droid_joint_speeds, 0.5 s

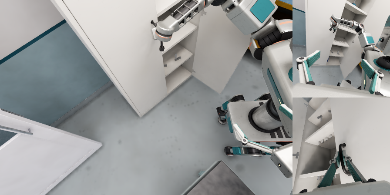R joints 151 30 -125 81 -150 131 -117, 730 -453 1045, 20 -75 -63, 97 25 0, 11. L joints 80 56 6 143 -85 85 2, 381 158 1157, 28 -91 -29, -93 -34 16, 144. Torso joints 132. Camera 660 323 1689, 18 -44 -88, -98 -2 -19

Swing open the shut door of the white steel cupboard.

[0.04, -0.02, 0.01, 0.12, 0.02, 0.06, 0.04, 1.00, -0.01, 0.00, 0.01, 0.00, 0.00, 0.00, 0.00, 0.00, 0.000]
